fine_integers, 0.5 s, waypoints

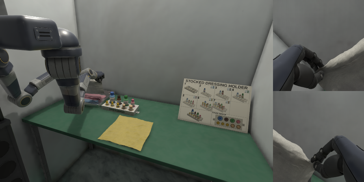R 679 44 176, 53 7 -85, 85 5 53, 0, tips 13 41 123, 25 49 125, 6 57 123, -10 43 56, -22 42 51. L 677 240 176, 54 0 -84, -84 1 -54, 0, tips 16 -41 122, 23 -56 124, 6 -55 124, -10 -43 56, -22 -42 51. Base. Camera -319 -621 541, 89 29 -36, 32 -95 3
67899,4377,17559,18501,19953,6064,0,1317,4105,12320,2527,4876,12526,604,5749,12314,-988,4252,5601,-2210,4162,5070,67711,23954,17564,-18943,19053,-5547,0,1550,-4103,12187,2317,-5642,12438,593,-5481,12351,-1028,-4315,5591,-2188,-4179,5094,0,0,0

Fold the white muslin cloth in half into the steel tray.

75364,4383,16068,18171,19634,6450,0,1641,5041,12014,2191,4105,12232,601,5671,12272,-999,4216,5601,-2179,4162,5059,75199,24012,16099,-18723,18812,-5919,0,1566,-4591,12009,2311,-5303,12333,624,-5337,12313,-1042,-4344,5577,-2143,-4176,5088,-4,-25,-1
